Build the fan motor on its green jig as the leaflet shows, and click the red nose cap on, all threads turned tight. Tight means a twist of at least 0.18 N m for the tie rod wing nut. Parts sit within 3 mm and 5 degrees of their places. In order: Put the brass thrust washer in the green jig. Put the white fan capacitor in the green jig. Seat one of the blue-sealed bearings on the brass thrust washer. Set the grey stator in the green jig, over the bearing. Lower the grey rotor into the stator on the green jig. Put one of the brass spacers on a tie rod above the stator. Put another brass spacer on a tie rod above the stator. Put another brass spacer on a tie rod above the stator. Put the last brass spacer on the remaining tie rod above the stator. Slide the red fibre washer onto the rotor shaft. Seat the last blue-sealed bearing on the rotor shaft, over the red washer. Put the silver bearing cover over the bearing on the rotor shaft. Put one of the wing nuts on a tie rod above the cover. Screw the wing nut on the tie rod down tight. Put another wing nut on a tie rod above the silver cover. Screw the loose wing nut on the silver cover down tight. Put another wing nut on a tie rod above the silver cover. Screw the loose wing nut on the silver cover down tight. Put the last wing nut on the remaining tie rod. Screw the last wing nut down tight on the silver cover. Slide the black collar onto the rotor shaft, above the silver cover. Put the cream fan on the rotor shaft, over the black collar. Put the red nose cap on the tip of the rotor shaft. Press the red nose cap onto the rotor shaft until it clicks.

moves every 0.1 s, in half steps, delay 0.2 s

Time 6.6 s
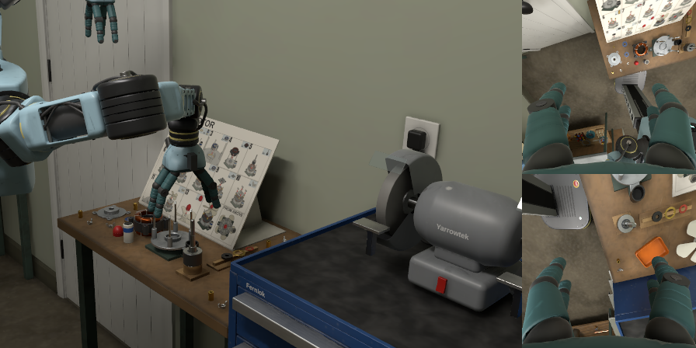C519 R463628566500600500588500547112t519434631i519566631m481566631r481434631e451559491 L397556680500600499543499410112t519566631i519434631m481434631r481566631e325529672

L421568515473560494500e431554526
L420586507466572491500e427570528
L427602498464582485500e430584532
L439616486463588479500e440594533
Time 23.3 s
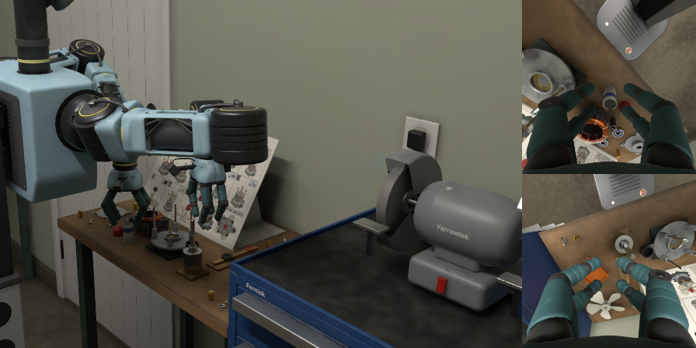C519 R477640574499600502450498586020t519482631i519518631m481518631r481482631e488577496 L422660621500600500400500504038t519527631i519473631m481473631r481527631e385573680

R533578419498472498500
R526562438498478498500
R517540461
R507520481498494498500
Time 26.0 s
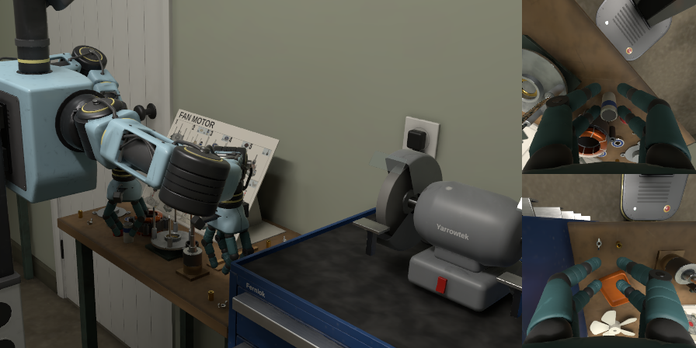C519 R486656556499600500432499573020t519482631i519518631m481518631r481482631e475585482 L421667621500600500400500503019t519518631i519482631m481481631r481520631e386577680

Lt500489495i500517492m500519492r500481492
Lt500492497i500513495
Li500507498
Lt500501501i500500501m500514495r500486495
Lt500507503i500490504m500504499r500496499
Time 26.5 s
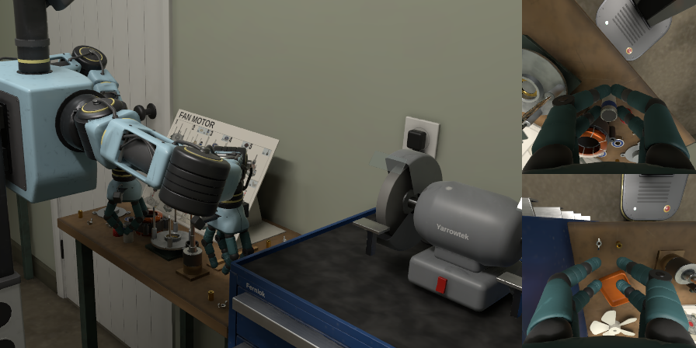C519 R486656556499600500432499573020t519482631i519518631m481518631r481482631e475585482 L421667621500600500400500503000t519509627i519496626m481482631r481518630e386577680

L498496500i500489503m500503499r500497499
L498474500t500504501i500493502m500506498r500494498
L498446500t500496498i500505498m500514495r500486495
L498412500t500492496i500512494m500519492r500481492e479448507
L500388498i500512495r500482493e473436508
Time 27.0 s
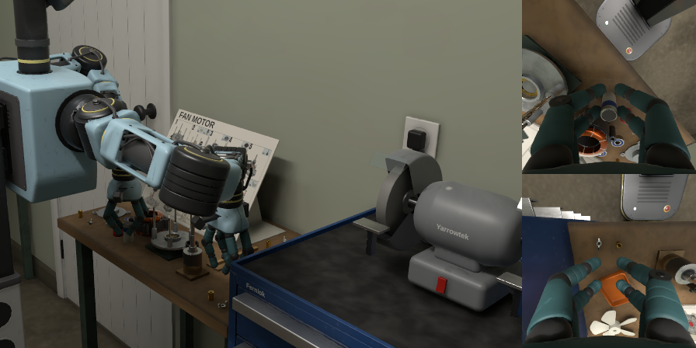C519 R486656556499600500432499573020t519482631i519518631m481518631r481482631e475585482 L421666621500600500400500503011t519515630i519487629m481482631r481519631e386577680

L507374495498496500500t500496499i500507497e474430502
L520372487500492500500t500501501i500500501m500514495r500486495
L549392473500482500500t500507503i500490504m500504499r500496499
L577418457500474502500i500489504m500503499r500497499
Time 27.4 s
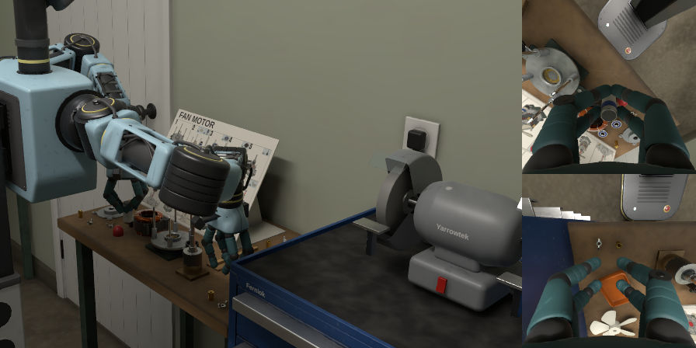C519 R486656556499600500432499573020t519482631i519518631m481518631r481482631e475585482 L422650621500600500400500503000t519509627i519496625m481483630r481518630e382568681

L601450445498466502500t500504501i500493502m500506498r500494498
L615474439498462500500t500496498i500505498m500514495r500486495
L620490437500458498500t500492497i500512495m500519493r500481493e592504420
L620498435500458498500m500519492e589510413
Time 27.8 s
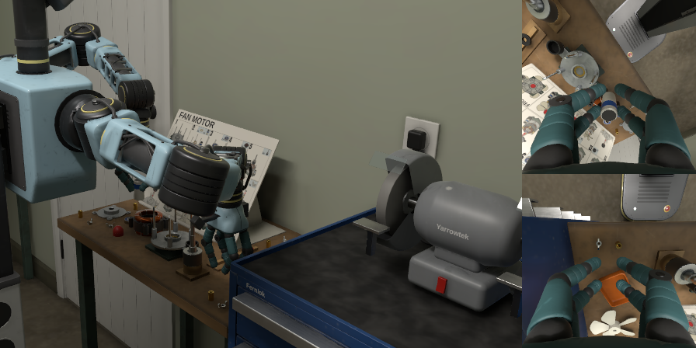C519 R486656556499600500432499573020t519482631i519518631m481518631r481482631e475585482 L433635616499600500400499490011t519515630i519487629m481482631r481519631e389561675

L618512435500458498500r500482493e584520407
L611530440500462498500e576530406
L590562451499468496500t500504502i500495502m500509497r500491497
L566586464499476496500t500508503i500489504m500503499r500497499
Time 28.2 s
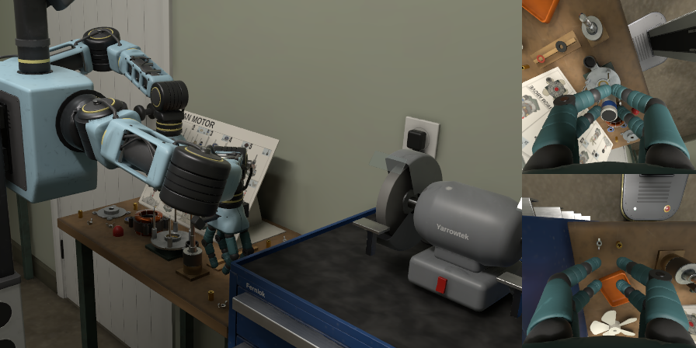C519 R486656556499600500432499573020t519482631i519518631m481518631r481482631e475585482 L453635606498600500405498468000t519509627i519496626m481483631r481518630e403563661

L538592481
L517580492t500501500i500499501m500510497r500490497
L504554497t500492497i500510496m500518493r500483493
Lt500491496i500513494m500519492r500481492
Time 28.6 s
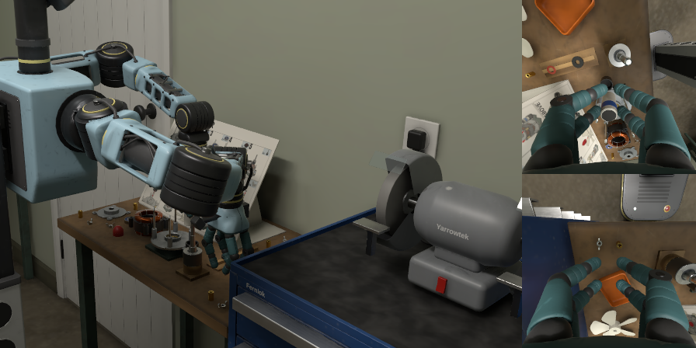C519 R487656556499600500432499573020t519482631i519518631m481518631r481482631e475585482 L465646599498600500411498454010t519515630i519489629m481482631r481519631e412571650

Lr500482493
Lt500498499i500504498
Lt500504502i500495502m500509497r500491497
Lt500508503i500489504m500503499r500497499
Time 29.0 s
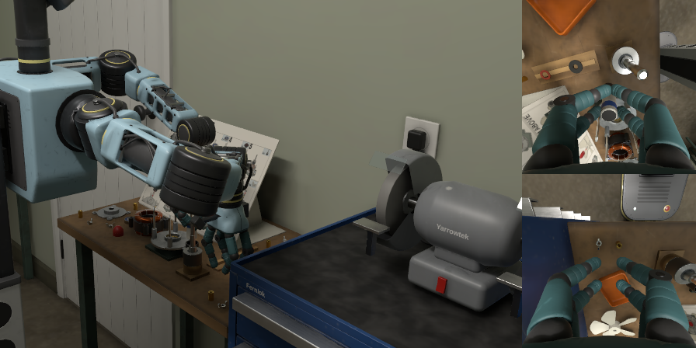C519 R486656556499600500432499573020t519482631i519518631m481518631r481482631e475585482 L466653598500600499412499453000t519509627i519496625m481483630r481518630e413575649

hold
Lt500501500i500499501m500510497r500490497
L496498503t500492497i500510496m500517493r500483493
Li500513495m500519493r500481493
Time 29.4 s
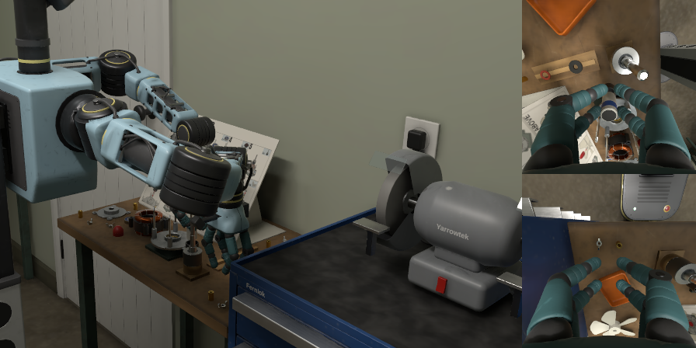C519 R486656556499600500432499573020t519482631i519518631m481518631r481482631e475585482 L466653598500600500412500453010t519515630i519489628m481482631r481519630e413575649

Li500509496r500482493
Lm500518493
Lt500504502i500495502m500509497r500491497
Lt500508503i500489504m500503499r500497499
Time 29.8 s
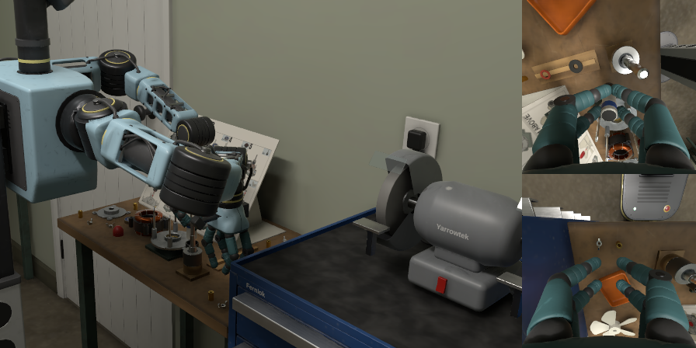C519 R486656556499600500432499573020t519482631i519518631m481518631r481482631e475585482 L466653599500600500412500453000t519509627i519496626m481483630r481518630e413575649

hold
L498504498t500499500i500499500m500511496r500489497
L500514498502500498500t500492497i500511495m500518493r500482493
L499524496t500491496m500519492r500481493
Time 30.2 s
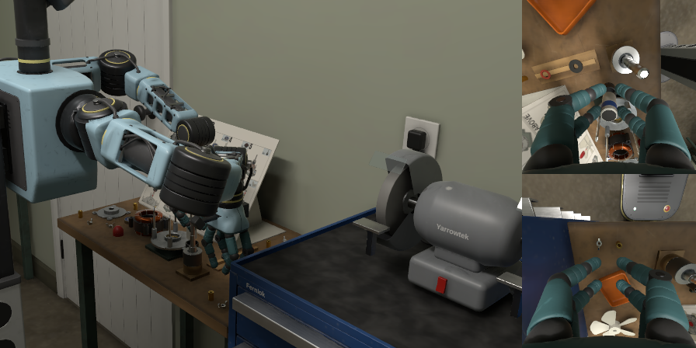C519 R486656556499600500432499573020t519482631i519518631m481518631r481482631e475585482 L466653599500600500412500453012t519516630i519488629m481482631r481519630e413575649

L497528496m500518493r500482493
L498530498t500498499
L498530500t500504502i500495502m500509497r500491497
L498524500t500508503i500489504m500503499r500497499e501506494
